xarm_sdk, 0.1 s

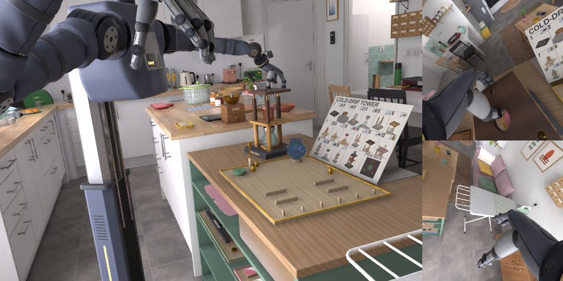R 374 -499 499, 0 0 -100, 100 0 0, 96, tips 15 -12 123, 21 106 124, 4 106 125, -13 107 122, -28 104 102. L 436 706 309, 0 -2 -100, -76 -65 1, 60, tips 16 -9 124, 24 -84 125, 6 -84 125, -10 -42 56, -22 -41 51. Base. Camera 564 -992 496, -27 93 -24, 96 25 -9
right.set_servo_cartesian([374.3, -499.5, 499.0, -180.0, 0.0, 90.0])
right.set_gripper_position(850)
right.move_thumb(14.9, -12.0, 123.1)
right.move_index(21.1, 105.7, 124.2)
right.move_middle(3.9, 106.3, 125.3)
right.move_ring(-12.5, 106.7, 121.6)
right.move_little(-28.2, 104.4, 102.2)
left.set_servo_cartesian([435.7, 705.5, 309.2, 179.3, -0.6, -49.5])
left.set_gripper_position(527)
left.move_thumb(15.5, -9.1, 124.3)
left.move_index(23.7, -83.6, 125.4)
left.move_middle(6.3, -83.8, 125.4)
left.move_ring(-10.0, -42.3, 56.2)
left.move_little(-21.8, -41.3, 50.9)
base.move(0.0, 0.0, 0.0)

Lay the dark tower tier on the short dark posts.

right.set_servo_cartesian([374.0, -499.8, 498.9, -180.0, 0.0, 90.0])
left.set_servo_cartesian([435.4, 704.7, 306.0, 179.2, -0.6, -49.5])
left.set_gripper_position(399)
left.move_thumb(16.2, -25.7, 123.3)
left.move_index(22.9, -74.8, 125.0)
left.move_middle(6.2, -76.2, 124.3)
left.move_ring(-10.2, -42.5, 56.0)
left.move_little(-21.4, -41.4, 50.8)
